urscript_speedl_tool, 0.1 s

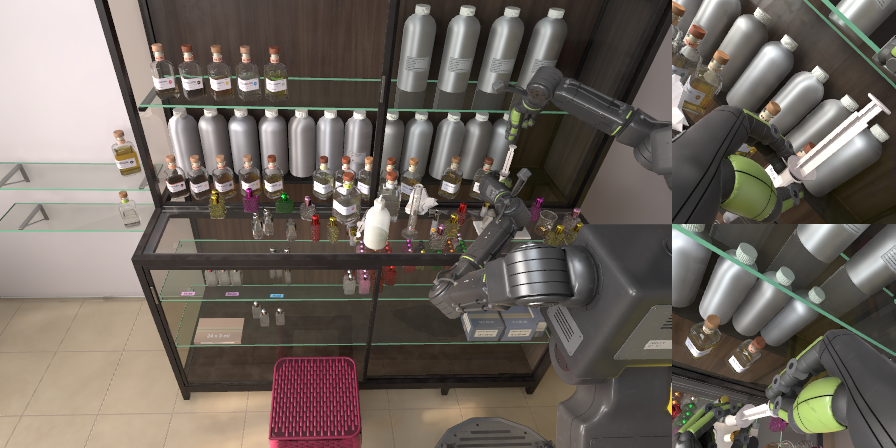R 526 575 1120, 0 100 0, 23 0 97, 0, tips 15 43 124, 23 50 126, 7 51 125, -10 40 64, -22 39 58. L 539 718 1118, 61 22 76, 78 -1 -62, 15, tips 15 -31 125, 24 -60 126, 7 -60 125, -10 -43 56, -22 -41 51. Base. Camera 913, 2 64 77, 100 -3 0

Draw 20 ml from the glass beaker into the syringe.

speedl(in_tool([0.000, 0.000, 0.000, 0.00, 0.00, 0.00]), a=5) # right
rq_move(255) # right
set_thumb([-0.011, -0.057, 0.022]) # right
set_index([0.011, 0.024, 0.007]) # right
set_middle([0.001, 0.024, 0.006]) # right
set_ring([0.000, 0.000, -0.016]) # right
set_little([0.005, 0.010, -0.015]) # right
speedl(in_tool([-0.013, -0.039, -0.016, 0.14, 0.03, -0.01]), a=5) # left
rq_move(254) # left
set_thumb([0.000, 0.000, 0.000]) # left
set_index([0.000, 0.000, 0.000]) # left
set_middle([0.000, 0.000, 0.000]) # left
set_ring([0.000, 0.000, 0.000]) # left
set_little([0.000, 0.000, 0.000]) # left
set_base([0.000, 0.000, 0.00])
